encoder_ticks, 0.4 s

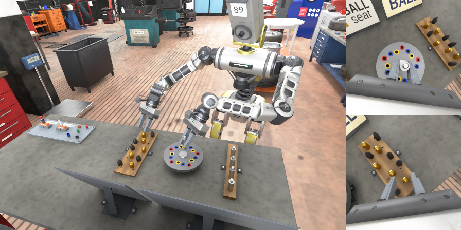R joints 35 46 -28 102 -145 84 40, 549 -334 70, 56 -12 -82, -21 -98 0, 39. L joints 71 6 -67 76 -134 75 34, 586 -62 116, 51 -27 -81, -47 -88 0, 19. Torso joints 419. Base. Camera 1109 260 680, -67 -48 -56, -55 83 -5
2451,2577,1728,3213,397,3000,2500,39,2853,2117,1290,2911,520,2902,2439,19,419,0,0,2048

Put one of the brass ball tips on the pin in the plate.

2451,2577,1728,3214,397,3000,2500,39,2899,1971,1292,2622,542,2795,2328,0,419,0,0,2048
